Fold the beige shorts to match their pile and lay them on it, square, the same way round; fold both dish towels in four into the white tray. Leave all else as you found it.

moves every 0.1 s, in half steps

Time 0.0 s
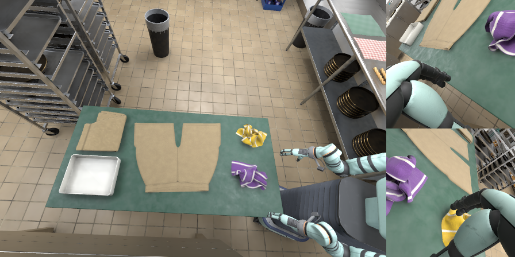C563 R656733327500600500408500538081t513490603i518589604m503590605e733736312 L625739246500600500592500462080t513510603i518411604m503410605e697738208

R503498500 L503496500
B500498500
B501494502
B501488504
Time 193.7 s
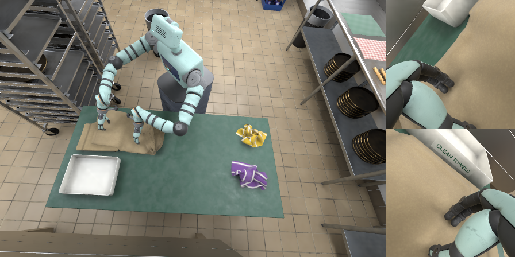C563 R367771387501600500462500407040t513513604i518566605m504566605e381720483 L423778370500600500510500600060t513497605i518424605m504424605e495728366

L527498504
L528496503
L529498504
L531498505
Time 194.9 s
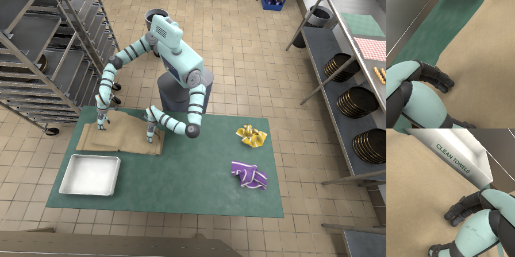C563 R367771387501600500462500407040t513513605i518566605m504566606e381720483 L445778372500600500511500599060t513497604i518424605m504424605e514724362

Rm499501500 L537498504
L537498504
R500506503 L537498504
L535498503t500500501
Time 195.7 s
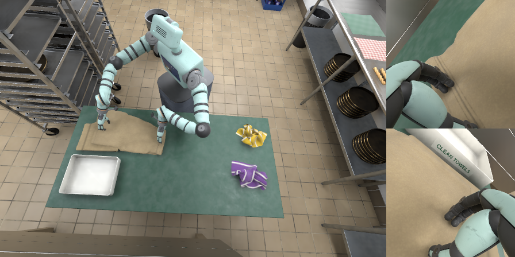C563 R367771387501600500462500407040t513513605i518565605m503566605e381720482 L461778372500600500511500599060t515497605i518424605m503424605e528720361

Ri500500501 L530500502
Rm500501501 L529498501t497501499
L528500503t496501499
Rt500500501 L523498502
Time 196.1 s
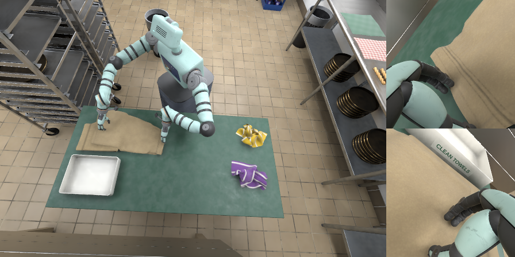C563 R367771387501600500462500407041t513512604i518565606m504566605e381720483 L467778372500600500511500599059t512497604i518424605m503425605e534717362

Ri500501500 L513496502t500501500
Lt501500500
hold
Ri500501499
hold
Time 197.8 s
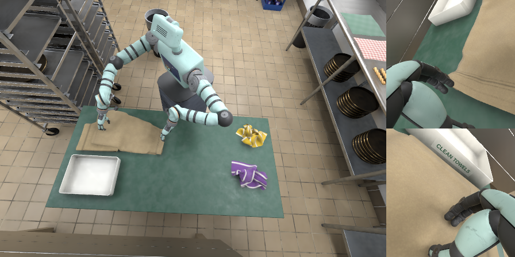C563 R367771387500600500462500407040t513513605i518566606m503566605e382719482 L471760368500600500558500581060t512497604i518424605m503425605e555699370

L497468493500532500500
L497470493500530500500
L497476493502528501500
R500502503 L496478492502526501500
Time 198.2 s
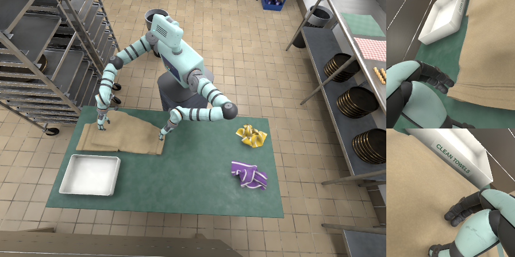C563 R367771387500600500462500407040t513513605i518566606m503566605e382719482 L471755367500600500573500568060t512497604i518424605m503425605e558687375

Ri501501500 L495482494500524500500
R500504503i501501499 L496486495500520500500
L500488497500516500500
hold
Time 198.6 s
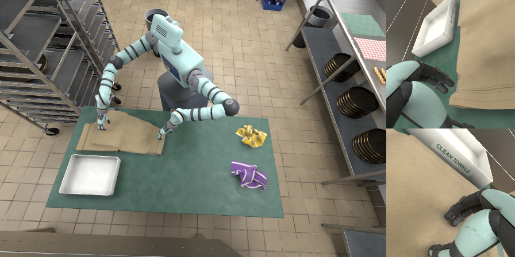C563 R367771387500600500462500407040t513513605i518566605m504566606e382719482 L470752365500600500583500555060t512497604i518424605m503425605e559682377

Ri500501500m500501500 L499496502
Rt499500500
hold
hold
R502502504i499500501e502514497
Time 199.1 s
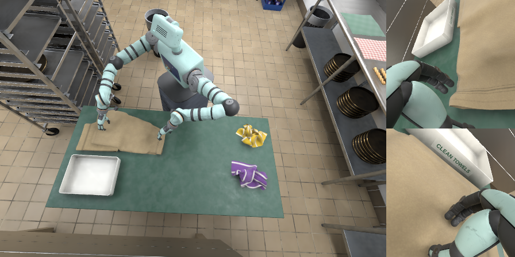C563 R367771387501600500462500407041t513513605i518566605m504566605e382719482 L470752365500600500583500555060t512497604i518424605m503425605e559682377

Re506526499
R500500503e507526497 L497496500500502500500t501495500i500503500m501503500
R500488503e505510496 L490498493500508500500t501493500i500505500m501505500
R502472504502502501500 L483500483500512500500i500505500
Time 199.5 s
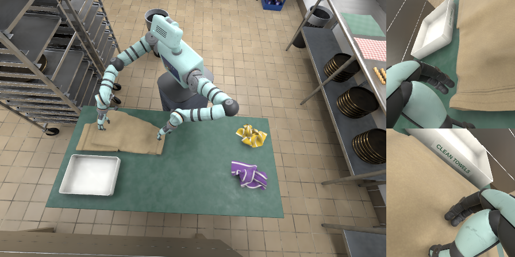C563 R367770387501600500462500407041t512513605i517566606m503566605e382723483 L469752364500600500585499553054t512494604i518427605m504427605e559683377

R505460503 L476500475499516502500t500494500i500505500m500505500
R508458506500504500500m500499500 L473502476499518502500t500495500i500505500m500505500
R511464505500508500500t501500500 L471502479499520502500t500500501i500502500m500502500
R518474506500512500500 L470502481499520502500t500496500i500503500m500501500
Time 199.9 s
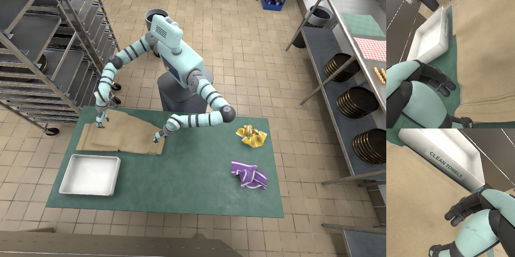C563 R368763387500600500460500408041t512513605i517566606m503566606e381719483 L463753359500600500590500543043t513488604i518432605m504432605e556692372

R535480503500516500500 L471502482500518500500t500499500m500502500
R553484501500518500500 L472504485498516499500t500496500i500503500m500501500
R573486501500520500500 L470504486497516500500t500492499i500506499m500504499
R590488501500522500500 L472504487499516502500t500501500i500501500m500501500
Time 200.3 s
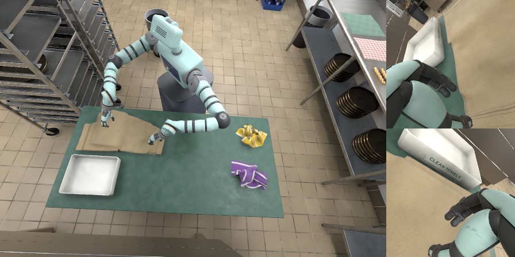C563 R377759387500600500449500414040t513513605i517566606m503566605e382717482 L457755355500600500596500530039t513486604i518434605m504433605e551702368

R600488498500524500500 L474506489500516500500t500502500
R603492497500526500500 L474506489500518500500
R598494496500524500500 L474508489499516502500
R591498496501524498500 L475510490499514502500
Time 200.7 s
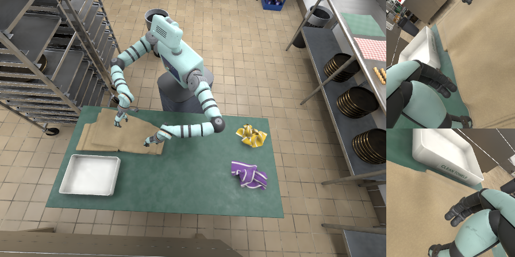C563 R401758386499600500432500426040t513513605i517566606m503566605e388716473 L450757351500600500599500515039t513486604i518435605m504434605e546709365

R584502496501524498500e548490453 L477510491500514500500
R580508498500524500500e550482454 L477512491500514500500
R576510497500522500500e552484458 L479514492497512500500
R571512497500520500500 L480514493497510500500
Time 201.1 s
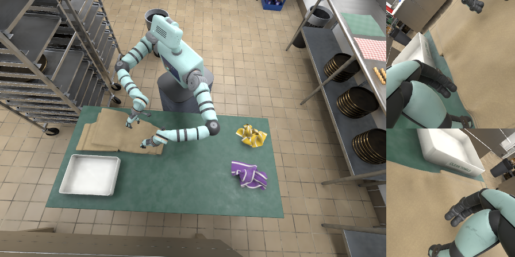C563 R419760385500600501420500440040t513513605i517566606m503566605e399713464 L445760348500600500600500505039t513487604i518435605m504434605e540715363

R568516497500520500500 L483514493500510500500
R564518496498520499500 L485516494500510500500
R558518497498516499500 L487514498500510500500
R553516498500514500500e552496476 L488512499500508500500
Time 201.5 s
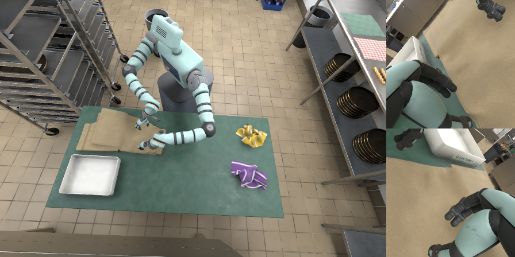C563 R432764384500600500413500451040t513513605i517566606m503566605e411713457 L441764347500600501600500498039t513487604i518435605m504434605e535720363

R546514498500514500500e553488477 L490510497499506502500
R537512499500512500500e546504484 L492508497499506502500
R522506501 L496504502
hold
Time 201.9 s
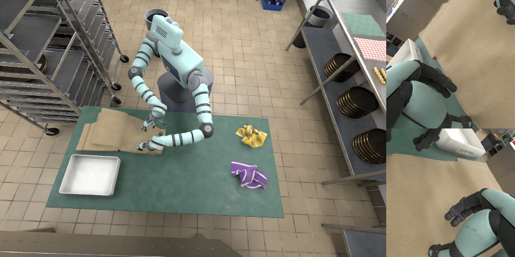C563 R441768383500600501409500459040t513513605i517566606m503566605e420713453 L439767346499600501600501493039t513487604i518435605m504434605e532723363

L499496504498500499500
R499496504
B499501500
L502496501 B492506500
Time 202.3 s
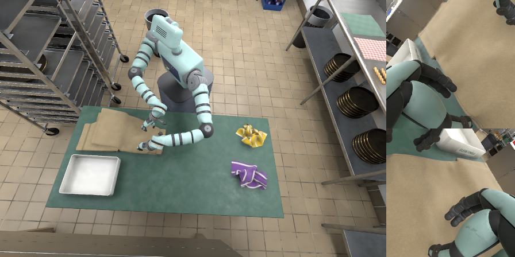C563 R441768383500600501409500459040t513513605i517566606m503566605e420713453 L439767346500600500600500493039t513487604i518435605m504434605e533722363

B481516500
B471524501
B466528501
B468527501
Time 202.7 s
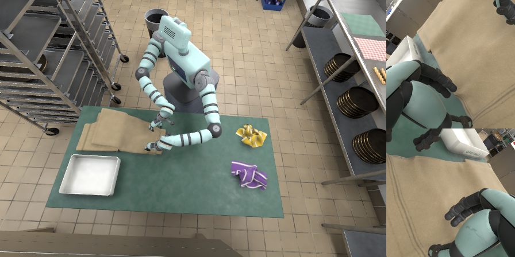C563 R456767383500600501409500459040t513513605i517566606m503566605e435713453 L455767346500600500600500493039t513487604i518435605m504434605e548722363

B477520501
B489509500
hold
hold
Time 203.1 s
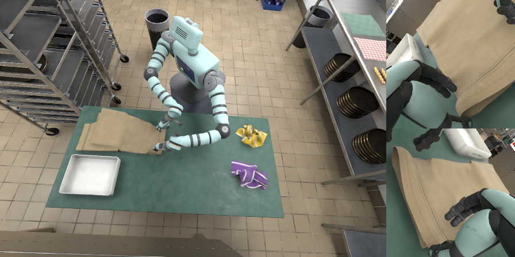C563 R465768383499600501409500459040t513513605i517566606m503566605e442713454 L464767345499600500600501493039t513487604i518435605m504434605e555723363

hold
hold
hold
hold
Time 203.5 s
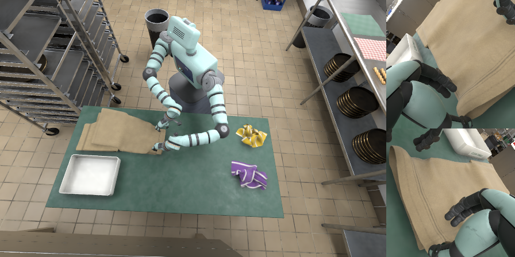C563 R464768383500600501409500459040t513513605i517566606m503566605e443713453 L463767346500600500600500493039t513487604i518435605m504434605e556722363

hold
hold
hold
R502504501494500501500 L503504502500500503500
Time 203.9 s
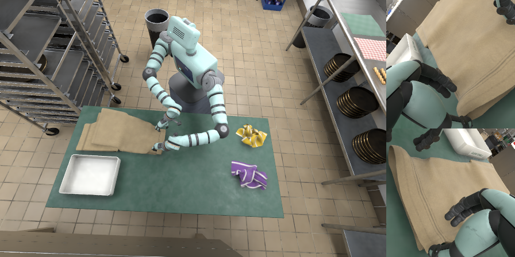C563 R464768383500600501409500459040t513513605i517566606m503566605e442713453 L462767346500600500600500493039t513487604i518435605m504434605e555722363

R503514500492500501500e503502500 L503514502499500504500
R501520498490502500500e503498500 L500522503500500507500
R500524497486502500500e500506500 L499526502500500507500
R498526496484500501500 L499528502500500507500
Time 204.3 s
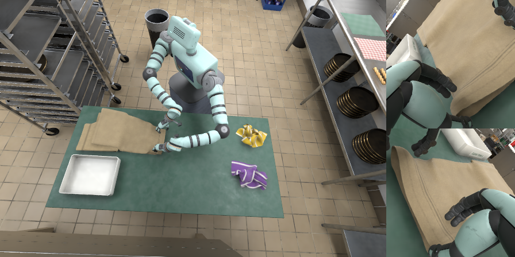C563 R464773381499600492409496460040t513513605i517566606m503566605e442713454 L462772345495600500600505493039t513487604i518435605m504434605e557726364

R498526496486500502500 L502528501500500507500
R501522498487502501500 L502522501500500507500
R503516500490502500500 L500516503501498506500
R502508501494500501500 L500510503500498503500
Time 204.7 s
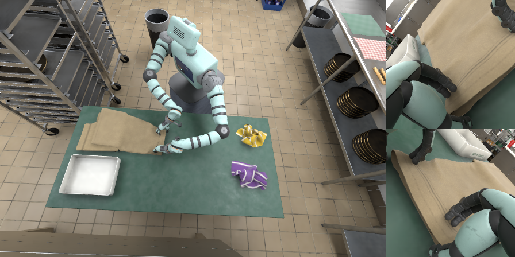C563 R464778380498599483408492461040t513513605i517566606m503566605e442717454 L462778345490600501599510494039t513487604i518435605m504434605e558730365

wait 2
Li500499500
Lm499500500
Ri501499500
Ri501499499
Rm500501500 Lm500501500
L500498503
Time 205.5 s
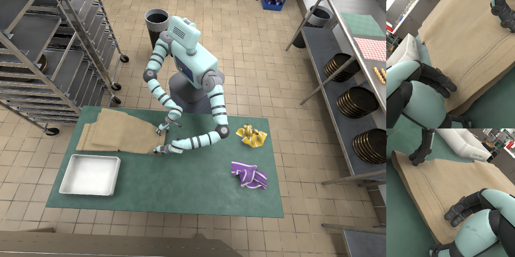C563 R464778380498598482408491461040t513513605i518565605m503565605e442717454 L462779345490599501599510494040t513487604i518434605m503434605e558731365

hold
L500500503
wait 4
R499500502t500505500i500495501m500496501 L499498502t500495500i500505500m500505500
R497500500 L496498502
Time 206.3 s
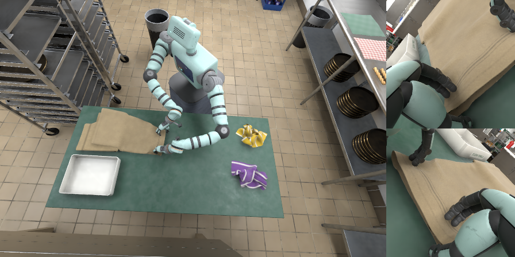C563 R464778380498598482408491461040t513513605i518565605m503566605e442717454 L462779345490599501599510494040t513487604i518435605m503434605e558731366

R496498499m500496500 L493498503m500505500
R496498499t500504500i500494500m500495500 Lt500496500i500505500m500505500
R496500499t500504500i500493500m500495500 L496498502t500496500i500505500m500505500
R494500498t500504500i500493500 L493498503i500505500m500505500
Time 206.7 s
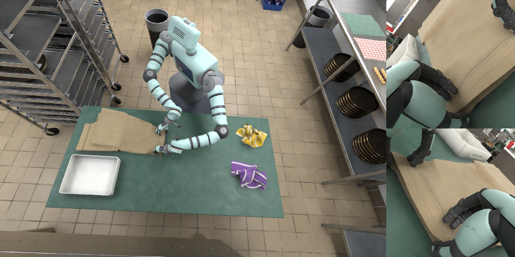C563 R463778379498598482408491461028t513519605i518559606m503560605e442717454 L461779345490599501599510494028t513481604i517441605m503440605e557731365

R494498501t500505500i500493500m500496501 L493500503t500496500i500505500m500505500
R494498501t499505500i500492500m500496501 L496500502t500496500i500505500m500505500
R496500499t499505500i500492499m500496500 L496500502t500496500i500505500m500505500
R496500499t499505500i500491499m500495500 L493500503t500496500i500505500m500505500
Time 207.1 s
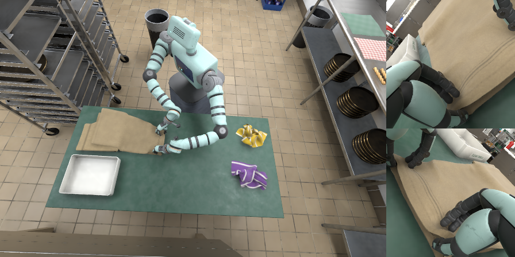C563 R461778379498598482408491461018t513523605i518552606m503554605e442717454 L459779346490599501599510494018t513477604i517446605m503445605e556732365

R494500501t500506500i499491499m500495500 L494500501t500496500i500505500m500505500
R493500500t500507499i499492499 L494502501t500496500i500505500m500505500
Rt500508499i499492498m500496500 L496502502t500495500i500505500m500505500
R497500500t500507499i500492498m500496500 Lt500495500i500505500m500505500
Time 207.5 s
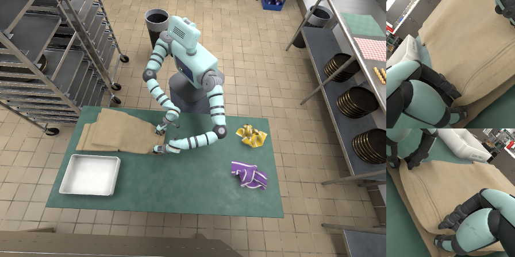C563 R460778378498598482408491461008t513527605i518546606m503550605e441718454 L458779346490599501599511494010t513474605i517451605m503450605e554732365

Rt500507499i500494498m500496500 L499500502t500494500i500506500m500505500
Rt500502499i500498499m500496500 Lt500493499i500507499m500506499
R500502503m500495500 Lt500496499i500508498m500506499
Rt500502499m500495500 Li500503499m500506499
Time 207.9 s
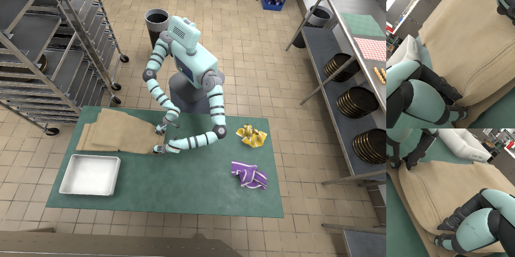C563 R460778378498598482408491461005t513527605i518542605m503547605e441718454 L458778346490599501599510494006t512474606i518456606m503455606e554732365

R500500503t500507499i499496499m500499500 Lm500506500
Rt501513496i499492497m500498498 Lm500506500
Rt502519493i499489495m501496497 Lt500493498i500503499m501502499
Rt502520493i499487495 Lt501487496i499507497m501503497
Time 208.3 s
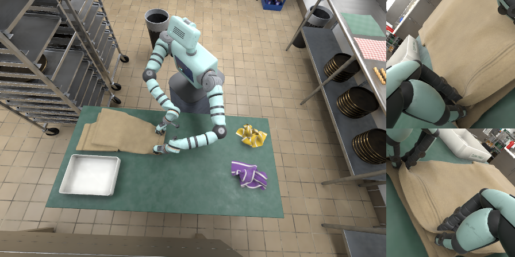C563 R460778378498598482408491461001t513530605i519541605m503545604e441718454 L458778346490599501599510494001t513472605i518458605m503459606e554732365

Lt502481493i499511495m501505496
Ri496489495 Lt502481493
hold
Ri500488495 L500500503
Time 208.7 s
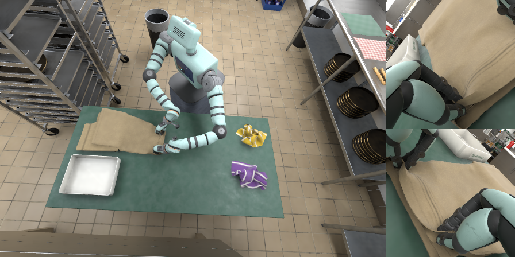C563 R460778378498598482408491461000t512531605i519539605m504545604e441718454 L458778345490599501599510494000t513470605i518458605m504459605e554732365

hold
hold
Rm500496499
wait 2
R500498503 L503498502
R502496504t503511496i499495498m500501500 L504496501t501488496i499505498m500499499
R502494504t502496499i501513502m499512501 L504494501t500503499i500490501m500487501
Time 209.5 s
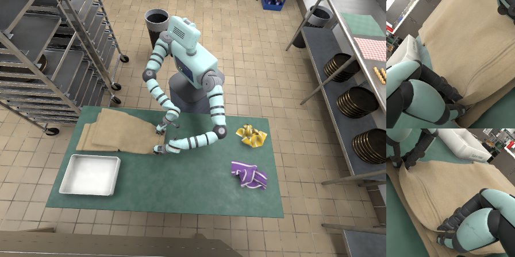C563 R460778378498598482408491461000t511531604i518540605m504546605e441717454 L458778345490599501599510494000t513470605i518458605m504457605e554732365

Rt502483500i500524501m499520501 L503492502t500516500i500480501m500478501
R499494504t502480500i500525501m500519500 L503492502500502497500t500520500i500477500m500481500
R501492506t501482500i499522498m500515500 L503492502i499478498m500482499
R501492506t500491500i500514497 L500492503i500488499m500490500
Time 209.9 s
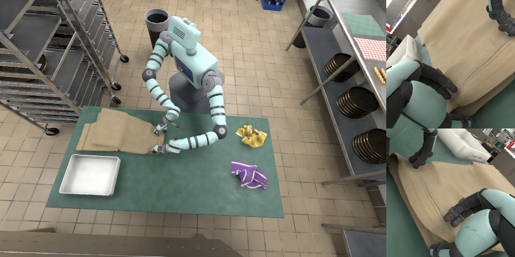C563 R461777378498598483408491461041t513513604i517566606m503566605e441717454 L459777345491600501599509493040t513487604i518434605m504435605e555731365

R499492504t500497500i500505499m500503500 L499492504t500503500i500496500m500495500
R498492506500502497500i501500500 L498492503
R499492509i500498501m500499500 L498492503500500497500
R496494509 L496492502i500501500
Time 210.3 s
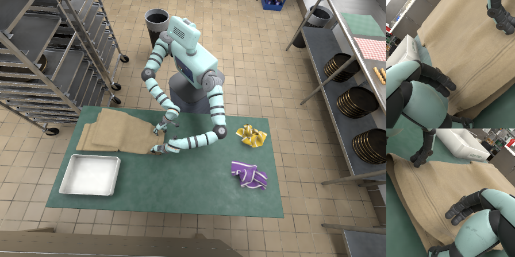C563 R460776379499598482408492462044t513511604i518568605m503568605e440716455 L458776345492600501599508493044t513489605i518432605m504432605e554730365

R495494507501502498500 L496494502
R497496505 L498496503
R498496506 L498498503
R498498506
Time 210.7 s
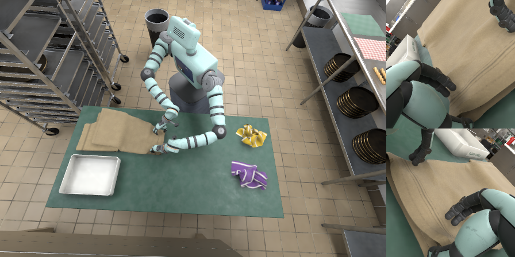C563 R459776380500599483408493462044t513511604i518567606m503567605e439716455 L458776345492600501599508493044t513489605i518433605m504432605e553730364

R497500505 L498500503
R498502503 L498502503
R499502504 L498502503
R499504504 L499502502
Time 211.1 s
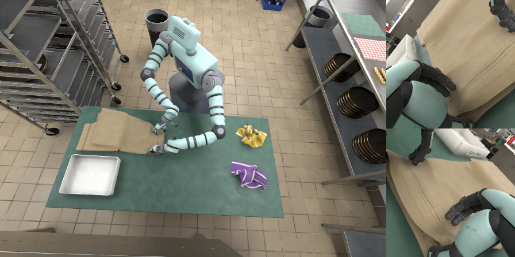C563 R459777380500599483408493462044t513511604i518567606m503567605e438716455 L457777345492600501599508493044t513489605i518433605m504432605e553731364

R498504503 L499504502
R499504502 L499504504
R500504503 L499504504
L500502503
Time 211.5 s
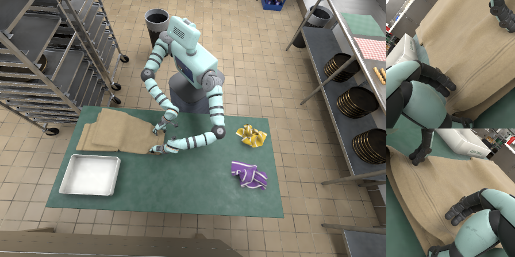C563 R459778380500599483408493462044t513511604i518567606m503567605e438717455 L457779345492600501599508493044t513489605i518433605m504432605e552731365

hold
Rt499500500
hold
Lm500501501
R500498503
Li500501500
R498500503
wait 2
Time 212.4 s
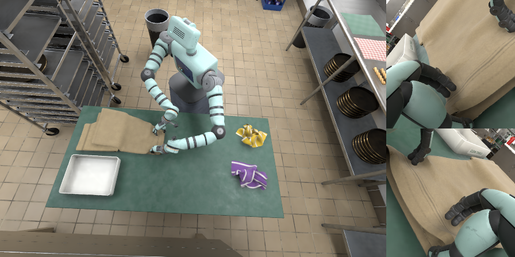C563 R458779380500599483408493462043t513511604i518567606m504567605e438718456 L457779345492600501599508493043t513489605i518433605m504433605e552732365

R500498503
Rm500501501 Lm500500499
hold
R500500503 L500498503
Rt499501501 L500500503m500499500
hold
R500502503 L500500503
hold
Rt500500499m500501500 L499502502
